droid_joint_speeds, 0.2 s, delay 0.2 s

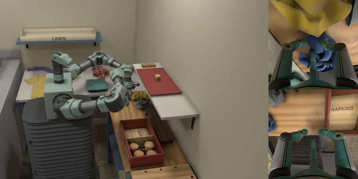R joints 115 35 -90 117 -111 106 -6, 445 -110 189, 23 8 -97, -54 -82 -20, 35, tips 0 -26 146, 22 13 146, -22 13 146. L joints 103 41 -109 89 -108 94 -58, 546 259 21, 0 -1 -100, 25 -97 1, 36, tips 0 26 147, 23 -13 146, -22 -13 146. Torso joints 208. Base. Camera 127 -1621 1156, 22 85 -49, 97 -22 4

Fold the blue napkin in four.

[0.00, 0.00, 0.00, 0.00, 0.00, 0.00, 0.00, 0.75, 0.000, 0.000, 0.000, 0.000, 0.000, 0.000, 0.000, 0.000, 0.000, 0.00, 0.00, 0.00, 0.00, 0.00, 0.00, 0.00, 0.75, 0.000, 0.000, 0.000, 0.000, 0.000, 0.000, 0.001, 0.000, 0.005, 0.000, 0.000, 0.000, 0.00]
